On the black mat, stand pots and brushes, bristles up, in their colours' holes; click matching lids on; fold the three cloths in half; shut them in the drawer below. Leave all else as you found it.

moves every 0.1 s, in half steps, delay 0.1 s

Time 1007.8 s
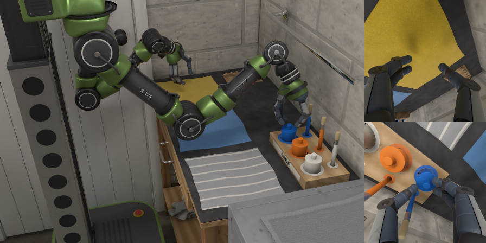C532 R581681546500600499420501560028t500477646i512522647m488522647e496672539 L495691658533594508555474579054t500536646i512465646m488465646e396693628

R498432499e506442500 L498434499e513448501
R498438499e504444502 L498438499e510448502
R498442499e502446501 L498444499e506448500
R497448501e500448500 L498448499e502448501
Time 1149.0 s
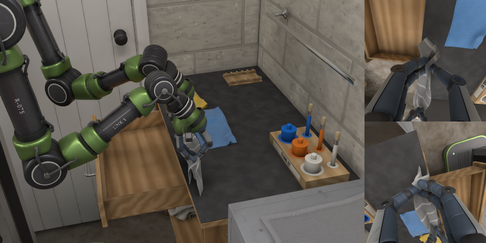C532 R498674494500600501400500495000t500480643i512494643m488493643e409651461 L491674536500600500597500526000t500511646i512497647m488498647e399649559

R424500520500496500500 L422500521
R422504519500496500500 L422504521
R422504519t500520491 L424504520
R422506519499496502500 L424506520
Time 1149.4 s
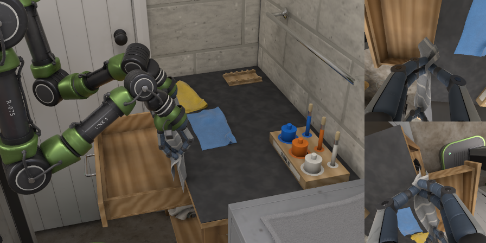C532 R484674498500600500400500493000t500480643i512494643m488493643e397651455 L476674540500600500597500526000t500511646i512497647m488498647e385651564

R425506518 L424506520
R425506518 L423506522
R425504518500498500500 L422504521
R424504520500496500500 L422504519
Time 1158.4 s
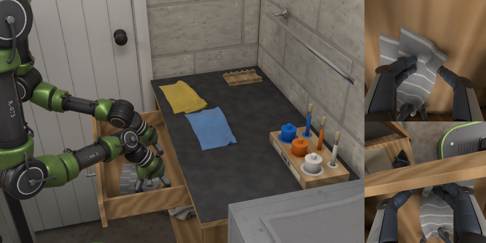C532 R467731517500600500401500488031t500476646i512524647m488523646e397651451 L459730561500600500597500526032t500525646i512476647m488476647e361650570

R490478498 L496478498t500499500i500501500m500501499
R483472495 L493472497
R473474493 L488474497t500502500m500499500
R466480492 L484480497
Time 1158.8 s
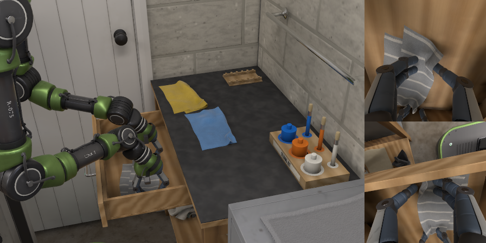C532 R465727517500600500401500488030t500476646i512523647m488523646e396651449 L458727560500600500597500526028t500523645i512478646m488477646e359649570

R473488493 Lt500501500
hold
R494498500 L498498499
hold
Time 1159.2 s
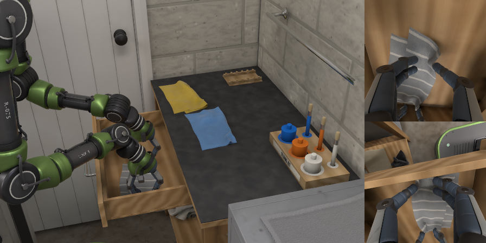C532 R461725516500600500401500488030t500476646i512523647m488523646e394650446 L457725560500600500597500526030t500524645i512478646m488477646e357649571

hold
hold
R500504500500500496500 L498496499t500495500i500504500m500504500
R502508501502498490500 L496492500
R506516502503498484500 L489488500t500495500i500504500m500504500
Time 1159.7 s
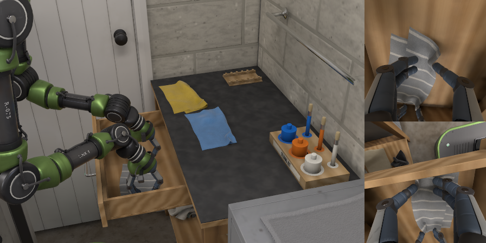C532 R461725516501600500401501488030t500476646i512523647m488523646e394650446 L457725560500600500597500526029t500523645i512478646m488477646e357649571

R507518503504496480500 L486488498500502500500t500496500i500504500m500504500
R513516505504496480500 L481494499i500501500m500501500
R518510508505498483500 L479500498t500491497i500506498m500506498
R523508507504498486500 L481506499t500498500i500501500m500501500
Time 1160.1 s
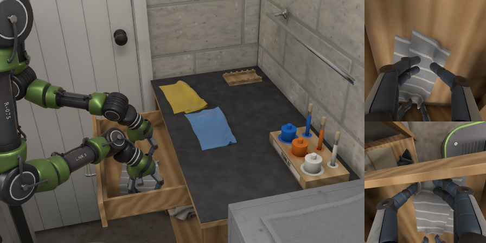C532 R463728517512599502402512486030t500476646i512523647m488523646e394650444 L454723560500600500597500525018t500517645i512483646m488482646e354648571

R526504506503498488500 L486512498t500493497i500506498m500506498
R526504505502498490500 L489516500t500503501i500499501m500500501
R528502505 L492520499t500503501
R528500505500500496500 L494520500
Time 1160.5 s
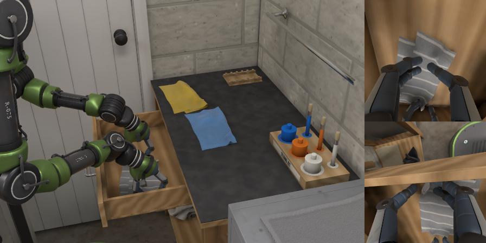C532 R468729518519598504403519485030t500476646i512523647m488523646e395650446 L452726560500600500597500525010t500513644i512486646m488486646e353648572

R527500507 L496520498i500499501
R527498507 L497518501
R527498507 L497518501
R526494505 L498514499
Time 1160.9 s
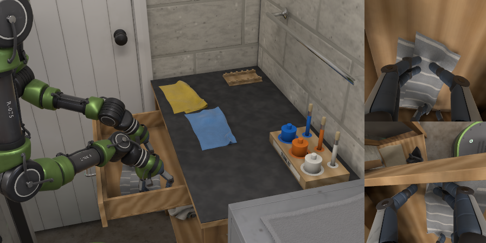C532 R473729519520598504403520485030t500476646i512523647m488523646e396651449 L451729560500600500597500525015t500516645i512484647m488485646e354648572

R522490505 L498510499
R512482503
R504476502 L498502499
R494474500
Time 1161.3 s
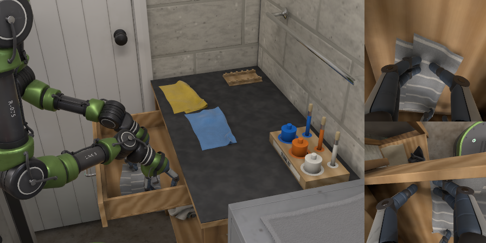C532 R476728520520598504403520485030t500476646i512523647m488523646e397651450 L451731560500600500597500525015t500516645i512484647m488485646e354648572

R488474497
R486476498
R487478499
R489484500
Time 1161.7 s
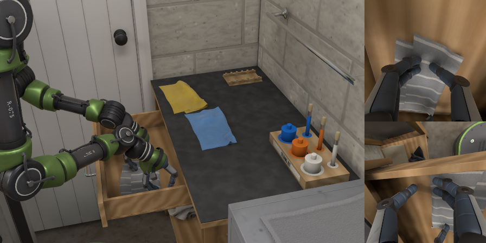C532 R475723520520598504403520485030t500476646i512523647m488523646e396651448 L451731560500600500597500525015t500516645i512484647m488485646e354648572

R492488499
R494492500
hold
hold
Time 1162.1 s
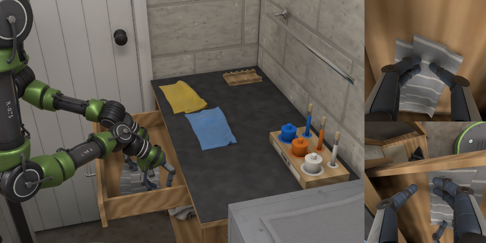C532 R473721520520598504403520485030t500476646i512523647m488523646e395650448 L451731560500600500597500525015t500516645i512484647m488485646e354648572

R498500499
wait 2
R490500498501500503500t500506500i500494500m500496500
R481502499500500506500
R470504498497500512500t500506500i500494500m500495500
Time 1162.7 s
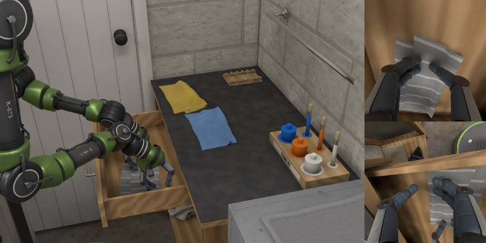C532 R472722520518598504403519485023t500479646i512519647m488521646e395650447 L451731560500600500597500525015t500516645i512484647m488485646e354648572

R462508497496500514500t500504500i500496500m500495500
R458508497497498516500t500503499i500498499m500499500
R456510497497498518500t500507498i500494498m500496499
R455508498497500518500t500501500i500499500m500498500
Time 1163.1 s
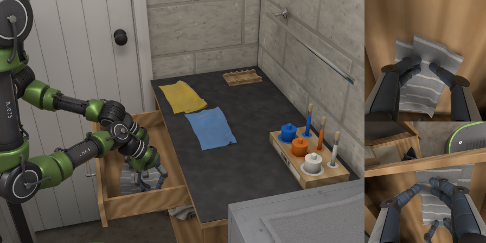C532 R466723519511599502402511485016t500483645i512516647m488517646e395650446 L451731560500600500597500525015t500516645i512484647m488485646e354648572

R455510498497500518500
R457516499t500497501i500502501
R461522499499500508500
R470526500
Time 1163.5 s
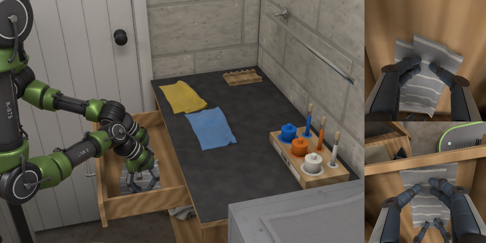C532 R459725519502600501401502484014t500484645i512515647m488515646e395650445 L451731560500600500597500525015t500516645i512484647m488485646e354648572

R478528500
R487524499499500502500
R494518500
R497512501
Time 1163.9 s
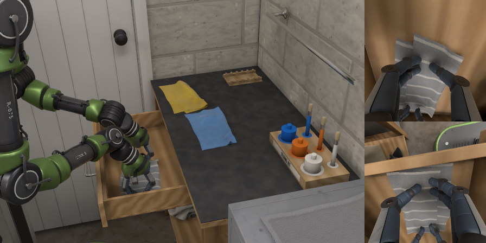C532 R455730519500600500401500485015t500483646i512515647m488515646e396650445 L451731560500600500597500525015t500516645i512484647m488485646e354648572

R497508501
hold
hold
hold
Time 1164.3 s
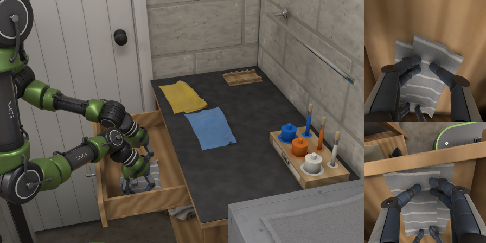C532 R455731519500600500401500485015t500483646i512515647m488515646e396650445 L451731560500600500597500525015t500516645i512484647m488485646e354648572

hold
R500500500
L500500500
R500502500 L500502500
hold
L498502499
L498502499
Ri500501500 L498504499
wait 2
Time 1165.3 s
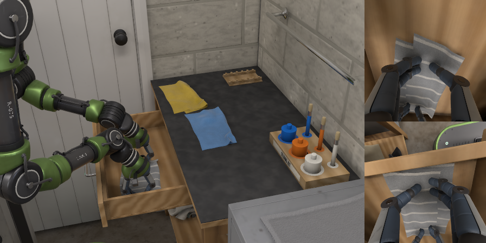C532 R455731519500600500401500485015t500484645i512515646m488515646e396650445 L451731560500600500597500525015t500516645i512484647m488485646e354648572

hold
hold
L500500500
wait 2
R498500499
R495500496 L494502498
R492500494m500500501 L489502495
R488502493 L483500493
R486502492 L482500492i500499500
R486502492m500501500 L482502492
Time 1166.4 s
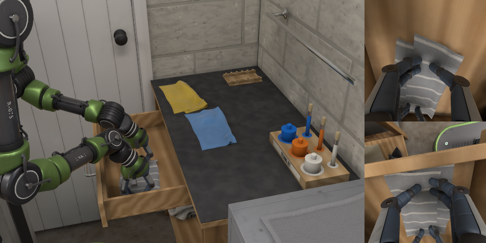C532 R454731519500600500401500484014t500483645i512515646m488515647e395650445 L450731559500600500597500525014t500516645i512485646m488485646e353648572

R486500492 L482502492
R486502492m500502500 L483502493
R485502494m500502500 L482500492i500498501m500499501
R487502495 L482502492
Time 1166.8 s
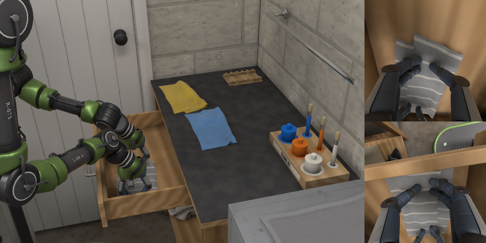C532 R452731517500600500401500485014t500483645i512515646m488515646e395649442 L447732558500600500597500525014t500516645i512485646m488485646e351647574

R485502494 L482502492t500501501
R486502492i500502501 L483502493i500498501
R486502492 L483502493
hold
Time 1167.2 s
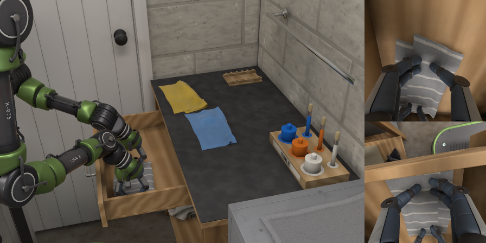C532 R450731516501600500401501484015t500483645i512515646m488516646e394649440 L444731557500600500597500525015t500517646i512485647m488485647e349646576

hold
hold
Rm500501501 Lt500499499m500498500
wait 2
Lt500499500
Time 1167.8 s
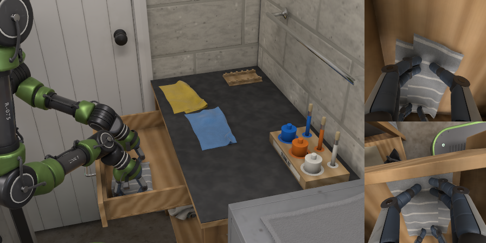C532 R449731516500600500401500484015t500483645i512515647m488515647e394649440 L443732556500600500597500525015t500517645i512485646m488484646e349646576

Ri500502501 L498502499
R498498499t500490500i500511501m500510500 L498498499t500509500i500488500m500489500
R500490500t500480500i500522501m500521500 L498492499t500520500i500477500m500479500
R502482501t500478499i500524500m500523499 L502484501t500522499i500475499m500477499
R508472501t500490500i500517499m500513500 L506474500t500512500i500485500m500489500
R517472501499500502500t500499500i500502499m500502500 L514472504t500502500i500499500m500499500
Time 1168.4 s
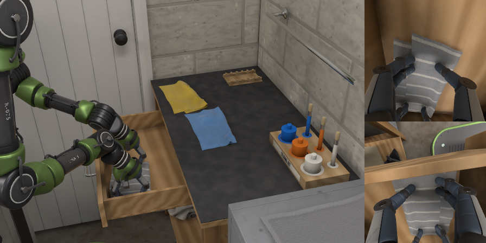C532 R449730516500600500401500484047t500467646i512532648m488531647e394649440 L443730556500600500597500525047t500532645i512467647m488468647e349646576

R527478503i500496499m500497500 L521476507499500502500t500497500i500505500
R533486503500500504500i500494500m500496500 L529484508t500497500m500503500
R538490503500500504500t500501500 L533488510498498504500m500502500
R540492504500500504500 L535492508498498504500i500502500
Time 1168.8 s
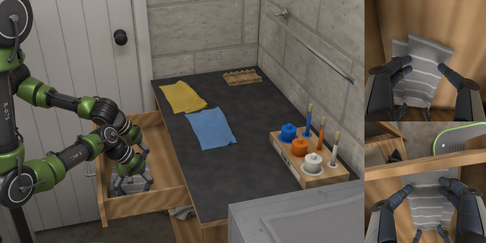C532 R453726516499600500401499484051t500466646i512534646m488534647e394649442 L446726557499600500597501525050t500534645i512466646m488467646e350647574

R540494502498500504500 L535494510500498504500
R538498503498500504500 L533498510500500504500
R536504502498500504500 L529506508500500504500
R529512504 L524514506
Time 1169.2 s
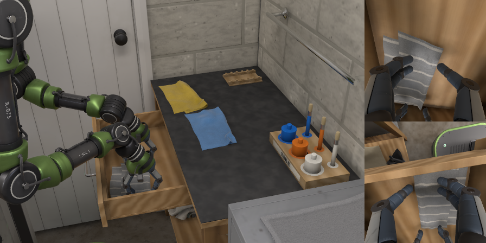C532 R460725517496600499401496484049t500466646i512532647m488532647e395650448 L453726559496600499597504526048t500533645i512468646m488468646e357649571

R521520502 L516520504
R511522500 L510520502
R506518500 L504516500
R502512501 L503512499
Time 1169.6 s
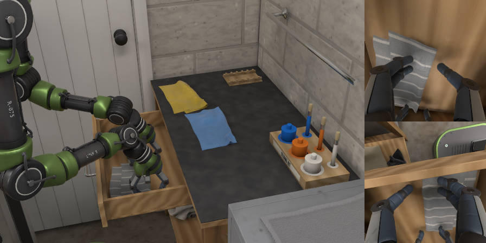C532 R464728517495600499401495484049t500466646i512532647m488532647e396651450 L456728560495600499596505526048t500533645i512468646m488468646e359649570

R500508500 L500508500
hold
hold
hold
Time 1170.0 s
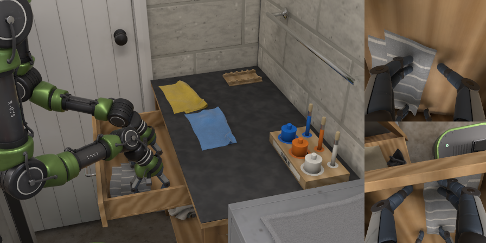C532 R464730517495600499401495484049t500466646i512532647m488532647e397651451 L456730560495600499596505526048t500533645i512468646m488468646e360650570

R498500499
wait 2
R496500500498500504500t500505500i500495500m500495500 L501500498498500504500t500495500i500505500m500505500
R492500503499500508500 L502500496497500507500
R492500503497500512500t500505500i500495500m500495500 L504500495495500511500m500505500
R492500503497500512500t500505500i500495500m500495500 L503500497497500512500t500495500i500505500m500505500
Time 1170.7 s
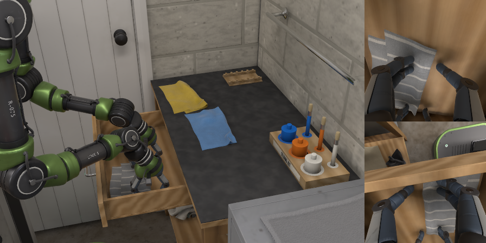C532 R464730518493600499401493484042t500469646i512529647m488529647e397651451 L456730560493600498596507526042t500530645i512471646m488471647e361650570

R492500503497500512500t500507498i500495499m500495499 L503500497497500512500t500497500i500502500m500502500
R492500503498500510500t500503500i500497500m500497500 L503498497498500510500t500489497i500508498m500508498
R493500501497500507500t500506498i500495499m500495499 Lt500498500i500502500m500502500
R496500500t500499500i500501500m500501500 Lt500492498i500507499m500507499
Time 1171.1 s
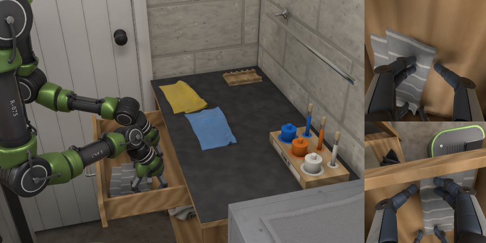C532 R462730518486599497402486485031t500476645i512524646m488524646e399651453 L457730559487599496596514526032t500525645i512475646m488475646e365651569

R497500501499500502500t500499500i500501500m500501500 L498500499499500502500t500504502i500498501m500498501
hold
Rt500499501
L498498499
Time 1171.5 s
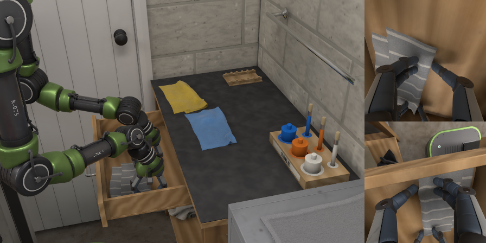C532 R462731518484599496403484485031t500476645i512524646m488524646e399651454 L457730559485599496595516526028t500523645i512478646m488478646e366651568

hold
R498498499
hold
hold
R498498499
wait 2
L498500499
R498500499
L498502499
R498502499
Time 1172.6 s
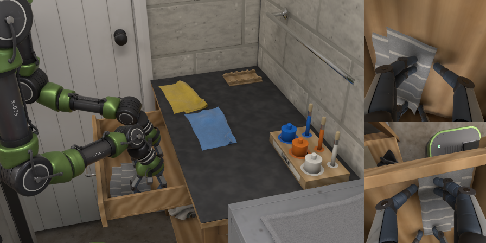C532 R462730518484599496403484485032t500475645i512524646m488524646e399651454 L457730559485599496595516526032t500525646i512476646m488476646e366651568

L498502499
R498502499
L498502499
hold
Rt500499500
hold
L498500499t500501500
hold
R498500499t500499501
hold
Lt500501500
hold
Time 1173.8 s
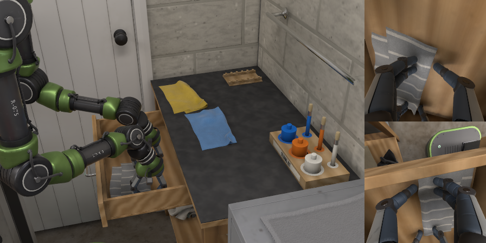C532 R462731518484599496402484485032t500475646i512524646m488524646e399651454 L457731559485599496595516526032t500525645i512476646m488476646e366651569

hold
R496500498 L494500498
R492500499 L488500497
R488500497t500499500 L482500497
R486500496 L480498496
R486500496 L480498496
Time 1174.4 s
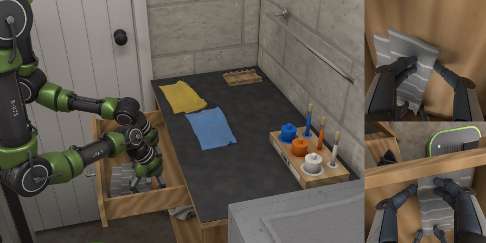C532 R461731518484599496402484485033t500474646i512524646m488524646e399651453 L455731558485599496595516525033t500526645i512476646m488476646e365650569

R486498496 L480498496
R486498496 L480498496
R486498496 L480498496t500499500
R488500497t500501500 L478500495
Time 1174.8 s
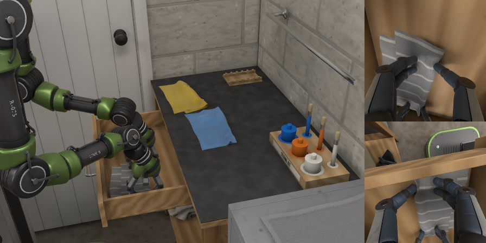C532 R459730518484599496403484485033t500474646i512524646m488524646e398651452 L452731558485599496595516526033t500526645i512476646m488476646e362650570

R488500497 L481500494
R488500497 L481500494
R486500496 L479500493
R486502496 L478502495
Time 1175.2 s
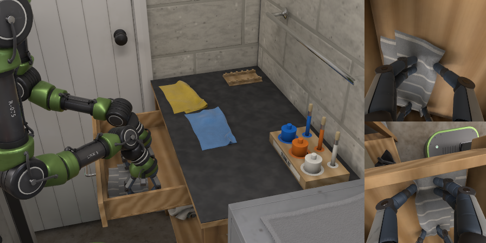C532 R457731517484599496402484485032t500475646i512524646m488524646e397651451 L449731557485599496595516525032t500525645i512476646m488476646e359649570

R486502496 L478502495
R486502496 L480502496
R486500496 L478500495
R488500497 L482500497
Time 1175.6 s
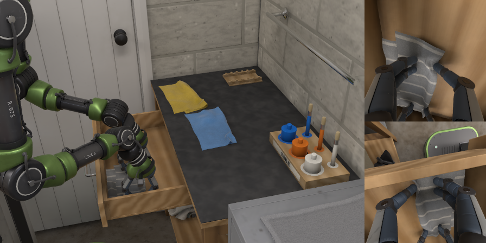C532 R454731517485599496402484485032t500475646i512524646m488524646e396651449 L445731556485599496595515526032t500525645i512476646m488476646e356649572

hold
hold
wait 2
R498494499 L498492499
R500486500 L498484499
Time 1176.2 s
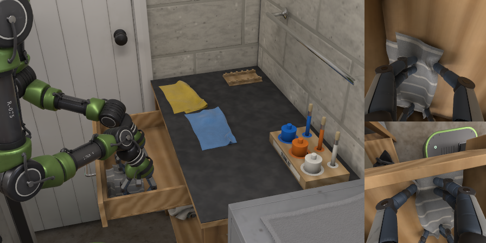C532 R454731516484599496402484485032t500475646i512524646m488524646e396651448 L444731556485599496595516526032t500525645i512476646m488476646e355648572

R500474500 L500474500
R502466501501500498500 L503466499501500498500
R503462499502500496500 L504462500502500496500
R504462500501500492500 L504460500502500494500
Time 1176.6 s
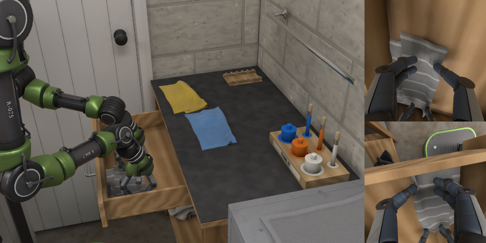C532 R454727517484599496402484485032t500475646i512524646m488524646e396650448 L444727556485599496595515526032t500525645i512476646m488476646e354648572

R504462500502502490500 L504462502503500493500
R504462502502502490500 L504462502504500491500
R506464502502500490500 L506464500504500491500
R504468502502500490500 L506468500504500491500
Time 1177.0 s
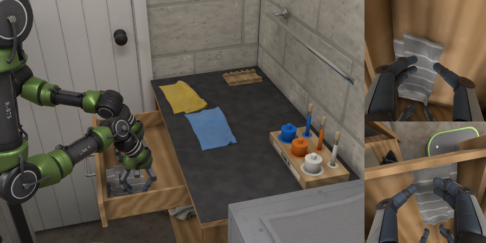C532 R455720517490599498402490485032t500475646i512524646m488524646e394650445 L445720556490599498596510526032t500525645i512476646m488476646e351647574

R504474500 L504474500501500492500
R503480499500500494500 L502480501
L500488500502502496500
hold
